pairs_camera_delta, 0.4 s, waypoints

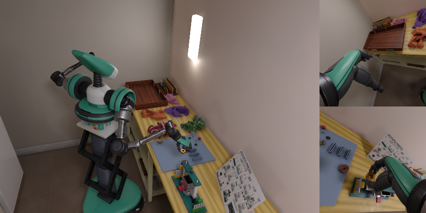R 156 290 1441, -3 85 52, 100 -1 8, 26, tips 14 25 124, 24 66 126, 6 67 125, -10 43 56, -22 42 51. L -501 -287 1970, -4 85 52, -50 43 -75, 96, tips 15 12 123, 21 -106 124, 4 -106 125, -13 -107 122, -28 -104 102. Base. Camera 2044, 4 -85 -52

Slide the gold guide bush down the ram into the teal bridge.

R: position x=+24 y=+19 z=-95 rotation rx=+0.0 ry=+0.0 rz=+0.2 grip=-14 thumb thumb_x=+1 thumb_y=+13 thumb_z=-3 index index_x=-1 index_y=-8 index_z=-3 middle middle_x=+0 middle_y=-5 middle_z=-2 ring ring_x=+0 ring_y=+0 ring_z=+0 little little_x=+0 little_y=+0 little_z=+0 | L: position x=+0 y=+0 z=+0 | base forward=+0 left=+0 turn_left=+0.0
